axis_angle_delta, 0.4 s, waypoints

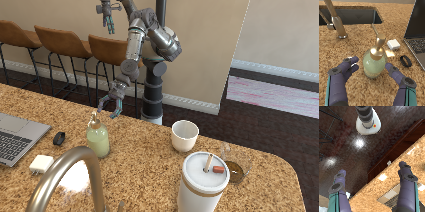R 273 40 1211, 0 0 -100, 0 100 0, 83, tips 0 -50 96, 8 49 97, -8 49 97. L 430 445 1078, 70 42 -57, 52 -85 1, 44, tips 0 28 96, 8 -27 97, -8 -27 96. Camera 578 1016 1568, -42 -67 -62, -87 49 6

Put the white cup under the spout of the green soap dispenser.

right position: 0.0 0.0 0.0
left position: -8.0 3.6 -0.4; rotation: -0.40 -0.39 0.83 7.4; gripper: 0.9; thumb: 0.0 -1.6 -0.3; index: 0.0 1.4 -0.2; middle: 0.0 1.4 -0.2
